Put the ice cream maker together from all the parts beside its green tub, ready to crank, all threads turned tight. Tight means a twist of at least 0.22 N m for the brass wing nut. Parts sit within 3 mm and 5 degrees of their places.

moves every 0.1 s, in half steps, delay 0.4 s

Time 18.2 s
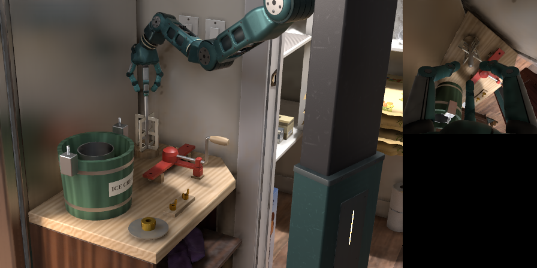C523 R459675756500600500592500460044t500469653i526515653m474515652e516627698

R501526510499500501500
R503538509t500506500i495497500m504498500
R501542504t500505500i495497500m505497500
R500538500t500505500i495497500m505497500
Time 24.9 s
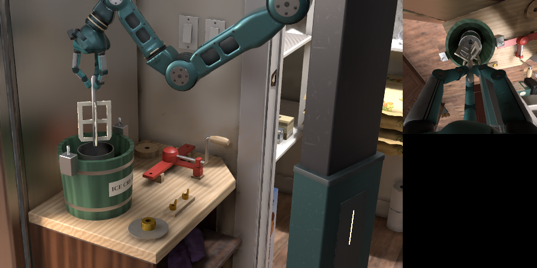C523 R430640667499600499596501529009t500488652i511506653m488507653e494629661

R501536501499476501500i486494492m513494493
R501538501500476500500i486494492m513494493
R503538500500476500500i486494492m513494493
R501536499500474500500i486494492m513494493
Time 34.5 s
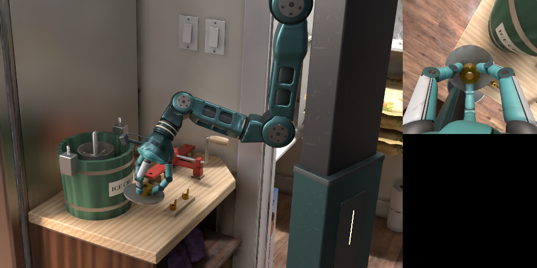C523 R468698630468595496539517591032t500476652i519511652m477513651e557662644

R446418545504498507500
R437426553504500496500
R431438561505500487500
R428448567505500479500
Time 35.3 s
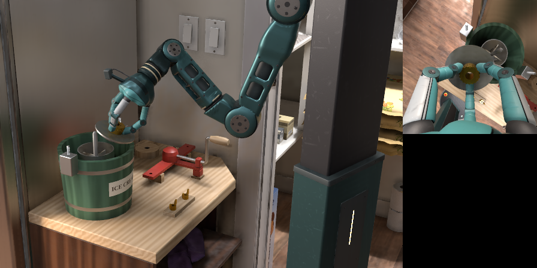C523 R447662647451587499533520592032t500476652i519511652m477513651e534658650

R467534541495504474500
R481536526498504480500
R491532511
R497522503500502497500
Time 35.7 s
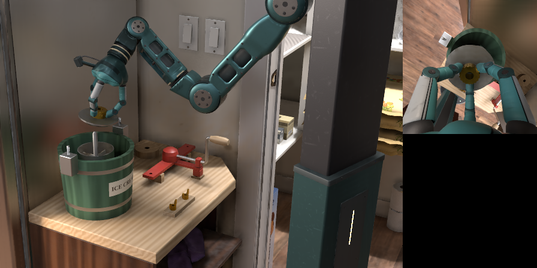C523 R433659663471596498538513591032t500476652i519511652m477513651e510645661

R501512499
hold
R500500500
hold
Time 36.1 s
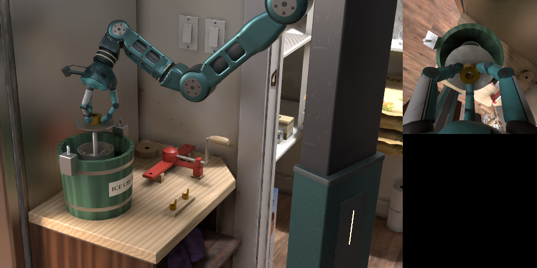C523 R430666668483599497542510590032t500476652i519511652m477513651e503638665

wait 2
R500508500500498497500i482490491m517489492
R499518499500498494500m517489492
R497528500m517489492
R500532500m517488492
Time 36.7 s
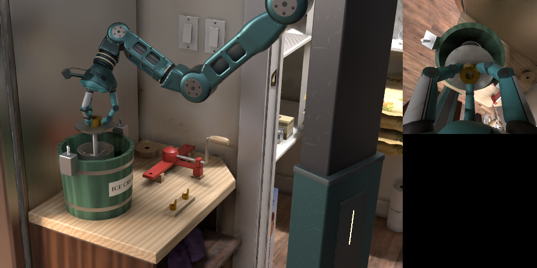C523 R430667668484599497542510590032t500476652i519511652m477513651e504638665

R501536501m517488492
R501534501m517488492
R500534500m517488491
R500532500m517488491
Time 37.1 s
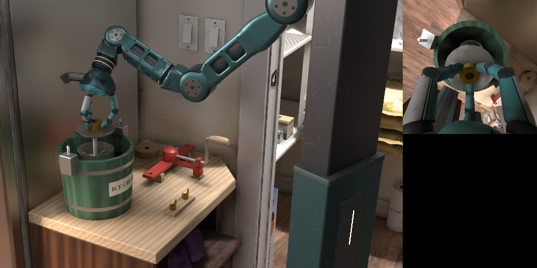C523 R429671667486599496541509591032t500476652i519511652m477513651e503638664

R501530499m517488491
R501526499m517488491
R500520500m517488491
R500516500m517488491
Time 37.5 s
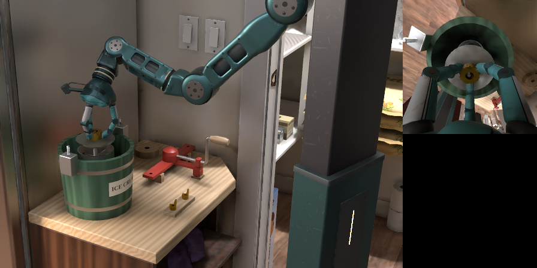C523 R429679668486599496542509590032t500476652i520511652m477513652e505640664

Rm517488491
Rm517488492
Rm517488492
Rm517488491
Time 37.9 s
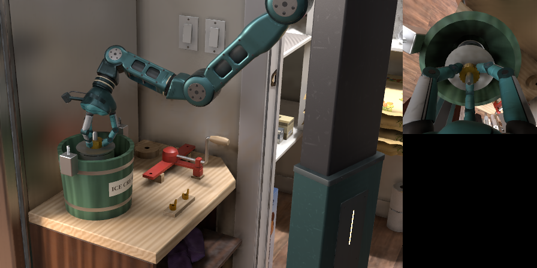C523 R429684667486599496541509591031t500476652i519511652m478513652e506641663

Rm517488491
Rm517488491
Rt500511496i486492494m513491494
Rt500504498i495497498m505497498
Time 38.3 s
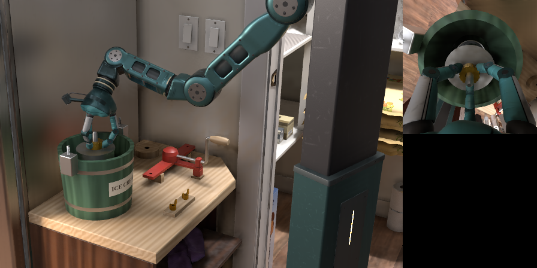C523 R429685667486599496541509591031t500476652i519511652m478513652e506641663

R501502501t500499500i501500500m499500500
R501500501t500499500
R501498501t500499500i501501500m499501500
R500488500t500498500i502501500m498501500
R500474500t500494500i506504500m495503500
R500456500t500488500i511506500m490506501
R500442503501500501500t500485500i515508500m486508501
R502428511503502506500t500485500i515509500m486508500
R506420527505502512500m491505500
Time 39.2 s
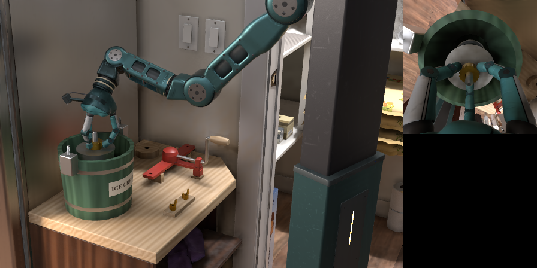C523 R430684667486599497542509590037t500473652i522513652m476514652e506641663

R511430550511500520500m496502500
R515446571516502529500
R520466586516502532500
R524480593519502529500
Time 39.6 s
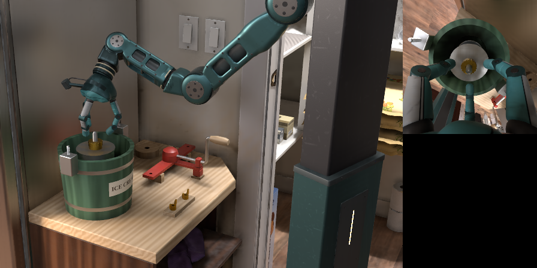C523 R430672668484599498542509590068t500457652i536521653m462522653e505639664

R529502596520506522500
R536520597521508516500
R545536589519510512500
R551546581518510508500
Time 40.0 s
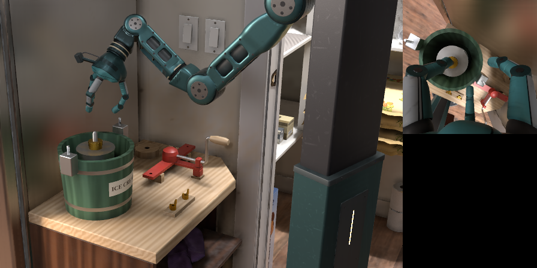C523 R432660683465593508541508591079t500453652i541524652m459524653e510642669

R560556573514510503500
R564560563509508497500
R568566552503504489500
R568570543498500483500
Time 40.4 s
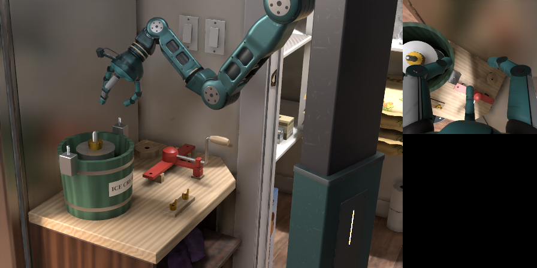C523 R440663704454586523545501589079t500453652i541524652m459524653e520647673

R571574535492496474500
R571576529488492470500
R569576524485492470500
R566576521484490468500
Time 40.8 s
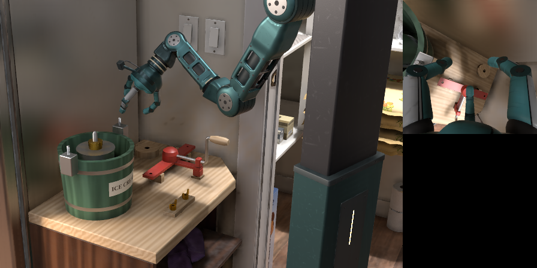C523 R454676718456584531550494587079t500453652i541524652m459524653e530652672

R556572516484490471500
R548568513485492475500
R531556507489496483500
R515538505495498491500
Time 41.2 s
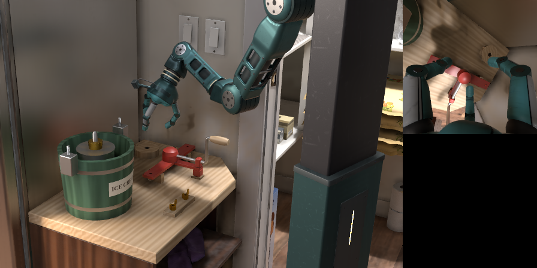C523 R469692724473594522544492589079t500453652i541524652m459524653e533651677

R506520500
hold
hold
hold
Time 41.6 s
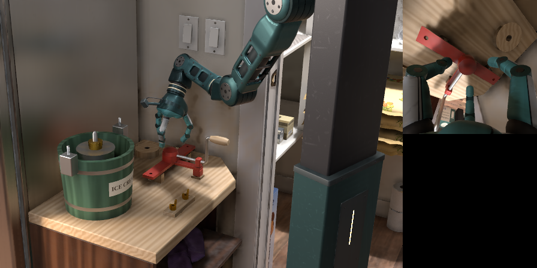C523 R480707726489599510537494593079t500453652i541524652m459524653e531648683

hold
R500514500t500505500i496497500m504497500
R500530500
R500538500t500505500i496497500m504497500
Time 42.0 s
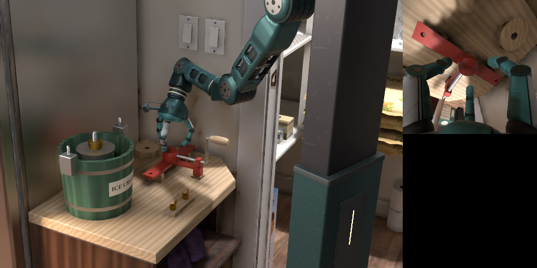C523 R481710726490599510537494593079t500453652i541524652m459524653e531647683

R500540500500500497500t500505500i496497500m504497500
R500536500t500505500i496497500m505497500
R500526500t500505500i496497500m505497500
R500514500t500505500i495497500m505497500
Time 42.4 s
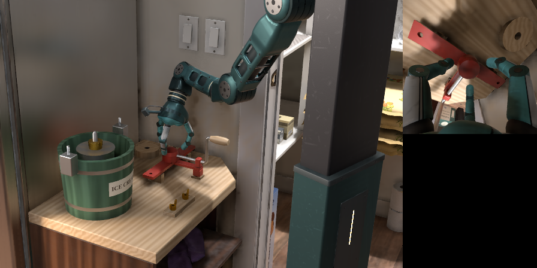C523 R481714726490599510537495593071t500457652i538522653m462522653e531647684

Rt500505500i495497500m505497500
Rt500505500i495497500m505497500
Rt500505500i495497500m505497500
Rt500500499i495497500m501500500
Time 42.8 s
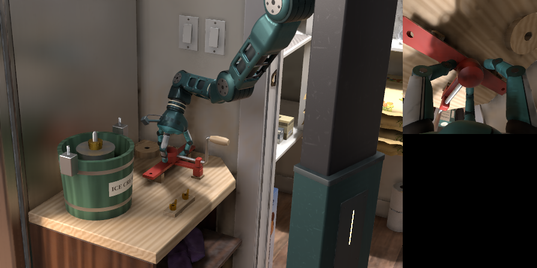C523 R481721726491599510537494593059t500463652i534519653m467519653e530646685

Rt500505498i493496497m507496497
Rt500515495i482490492m519489492
R500500500t500524491i473484486m529483485
Rt500524490i471483484m530483484
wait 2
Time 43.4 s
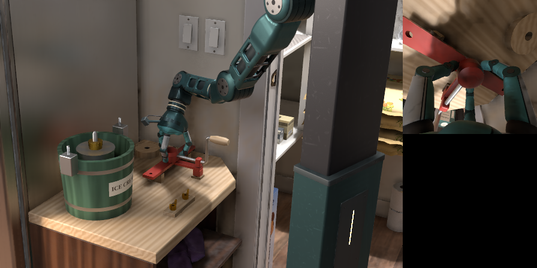C523 R481721726491599510537494593050t500467652i528516653m471517653e530646685

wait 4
R499496501
hold
hold
R499480501
R500462497501502501500
R503444492503502503500
R508436479503502506500
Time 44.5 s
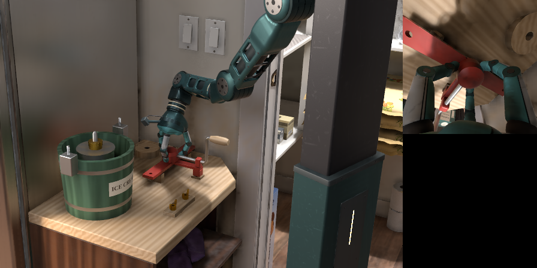C523 R481721727491599509537494593046t500469652i527516652m473516652e529645686

R514436457508506512500t500524490i473484486
R523436434512508516500
R528438416512508519500
R526442407511506520500
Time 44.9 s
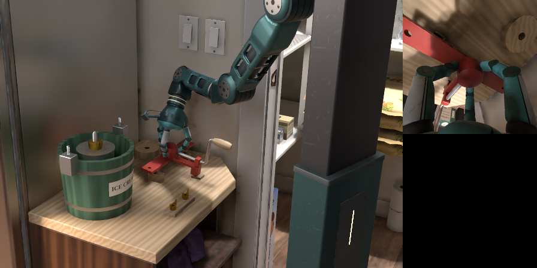C523 R481715726490599511537494593046t500468652i527515651m473516652e531648683

R522446400505504517500
R513444400501502516500
R505444403497498511500
R498442404493496510500
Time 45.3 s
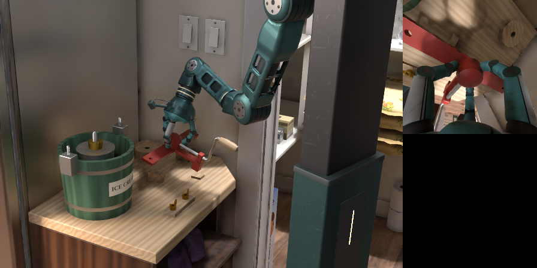C523 R485702713479596519543492590046t500468652i527515651m473516652e543658666

R485440407490496507500
R472438411487496507500
R458438419484498507500i474484487m529482484
R445436426484502507500i474484487m529482484
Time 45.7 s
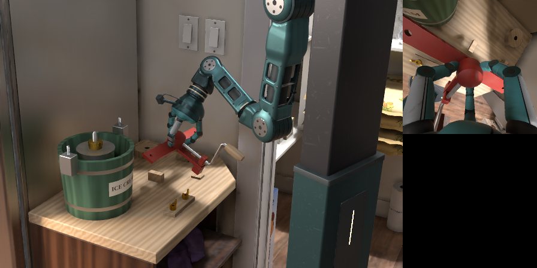C523 R487691692468592521545495589046t500468652i527515651m473516652e555662649

R431436435484506507500i474484487m529482484
R421436442484508507500i474484487m529482484
R417440452483510505500i474484487m529482483
R409440459484510504500i474484487m529481483
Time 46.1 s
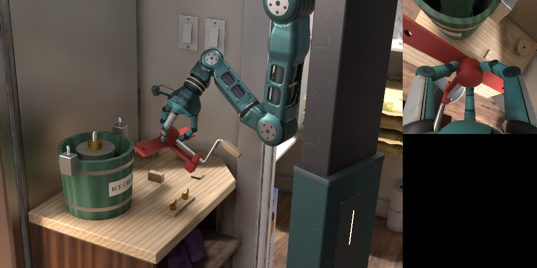C523 R482679672462592513543505590046t500468652i527515651m473516652e556662646

R406444470486510500500i474484487m528481483
R402446477487508495500i474484487m528481483
R401456494493502487500i474484487m528481483
R405468512498494477500i474484487m528481483
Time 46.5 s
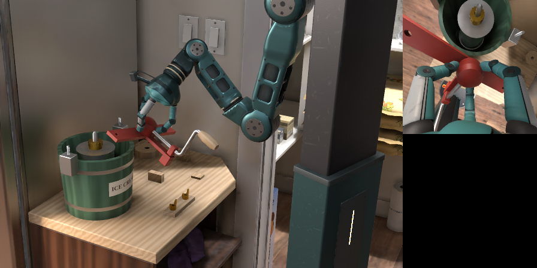C523 R466667659458591506548516586046t500468652i527515651m473516652e544660651

R424484527502488470500i474484487m528481483
R446496536505484468500i474484487m528481483
R466508540505482468500i474484487m528481483
R477516540504480469500i474484487m528481483
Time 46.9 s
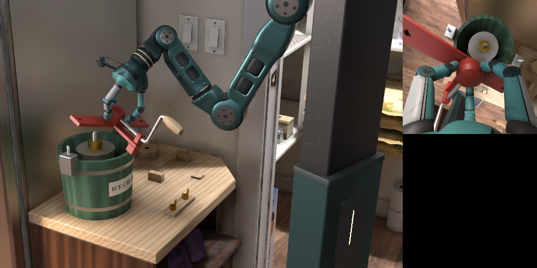C523 R444657654463593501553520582046t500468652i527515651m473516652e522653655

R486520535504482472500i474484487m528481483
R492524529504486477500i474484488m528481483
R495524518500490486500i474484488m528481483
R500520508499496493500i474484487m528481483
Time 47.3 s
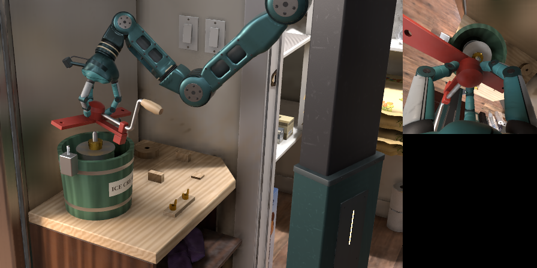C523 R431658661485599502547506588046t500468652i527515651m473516652e502638661

R503508503500498497500i474483487m528481483
R504498499i474483487m528481483
Ri474483487m528480483
Ri474483487m528480483
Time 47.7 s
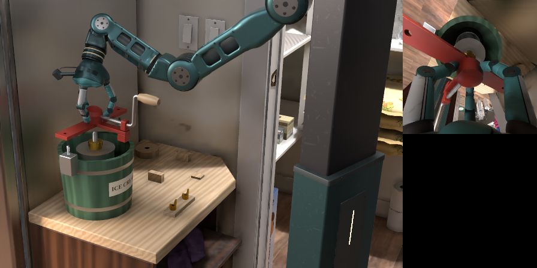C523 R429664667500600503537497593046t500468652i527516651m473516652e495630664

Ri474483488m528480483
Ri474483488m528480483
Ri474483488m528480483
R503494500i474483487m528480483
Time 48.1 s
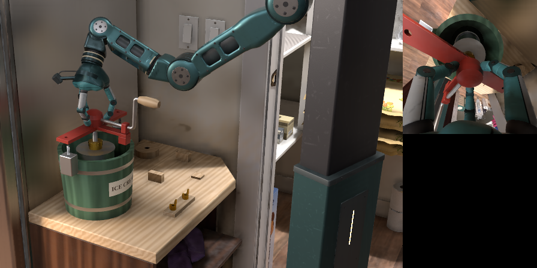C523 R429666668501600504536496593046t500468652i527516651m473516652e495630664

Ri474483487m528480483
Ri474483487m528480483
Ri474483488m528480483
Ri474483488m528480483
Ri474483488m528480483
R504492499i474483488m528480483
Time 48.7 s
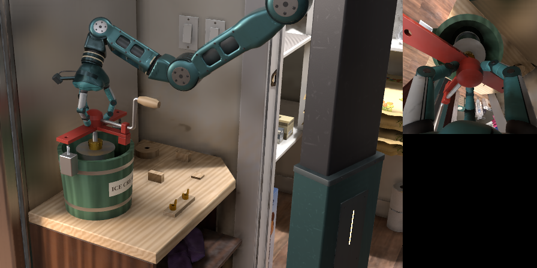C523 R429666668501600504536496593046t500468652i527516651m473516652e495630664

Ri474483488m528480483
R504494499i474483488m528480483
Ri474483488m528480483
Ri474483488m528480483
R501494499499500496500i475483488m528480483
R503496497500502492500i475483488m528480483
R504500496500502489500i475483488m527479483
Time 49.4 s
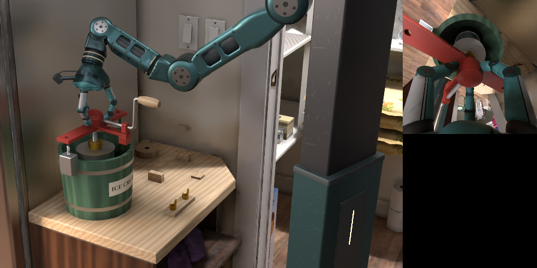C523 R430666668501600504536496593046t500468652i527516651m473516652e495630664

R504508496500500492500i475483488m527479483
R501512499500500494500i475483488m527479483
R503516500i475483488m527479483
R503518500i475483488m527479483
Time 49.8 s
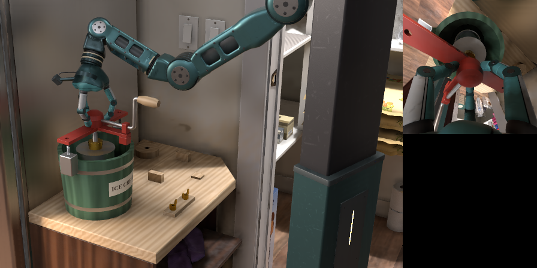C523 R430667667504600504537495593046t500468652i527516651m473516652e495629664

R503518500i475483488m527479483
R501516499i475483488m527479483
R501514499i475482488m527479483
R503512497i475482488m527479483
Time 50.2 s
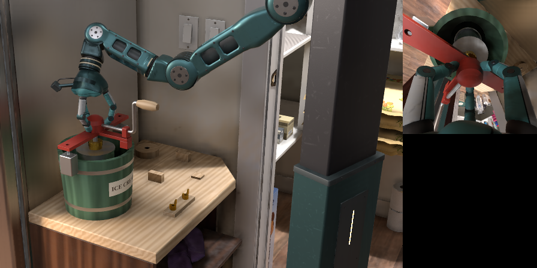C523 R430671667507600505537493593046t500468652i527516651m473516652e494629663

R503504500497500497500i475482488m527479483
Ri475482488m527479483
Ri475482488m527479483
R500502500500500497500i475482488m527479483
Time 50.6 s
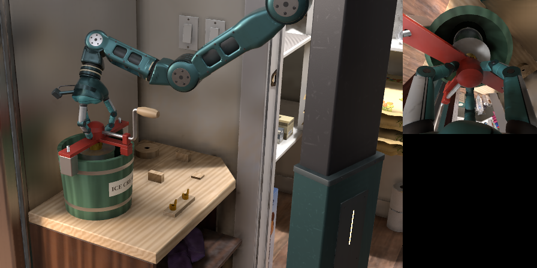C523 R430675667507600505537493593046t500469652i527516651m473516652e495630663

Ri475482488m527479483
Ri475482488m527479483
R500506500500500500500t500518494i482487493m520485490
R500504500t500505499i494496499m506495498
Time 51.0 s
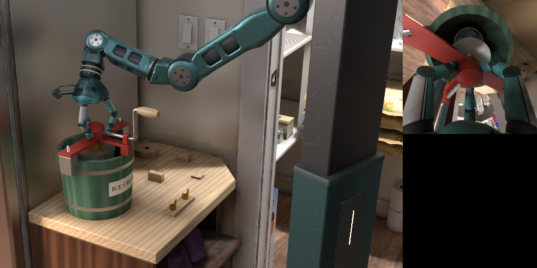C523 R430675667507600504537494593046t500468652i527516651m473515652e495630663

R501502501t500499500i500500501m499500500
R500500500t500499500i501500500m499501500
R500496500t500499500i501501500m499501500
R500488500t500498499i501501499m498501499
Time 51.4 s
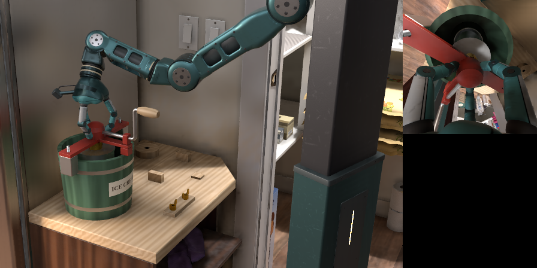C523 R430675667506600505537494593046t500468652i527516652m473516652e495630663

R500478500t500494500i505503500m494504500
R500470500t500494500i506503500m493504500
R500464500t500496500i504502500m495503500
R500458500t500499500i502501500m499501500
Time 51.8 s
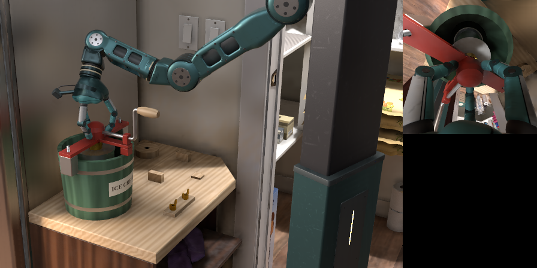C523 R430675667507600504537493593052t500466653i529517652m471517653e495630663

R500460500
R501476501
hold
hold
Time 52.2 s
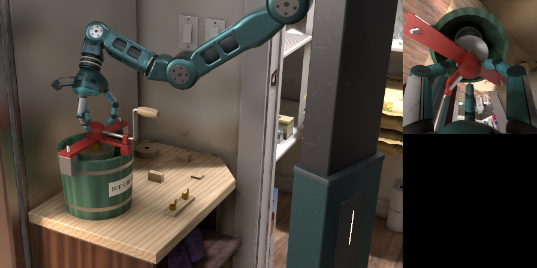C523 R430668667507600504537493593064t500460652i534520652m464521653e494629663

hold
hold
R497500500
hold
R497502500
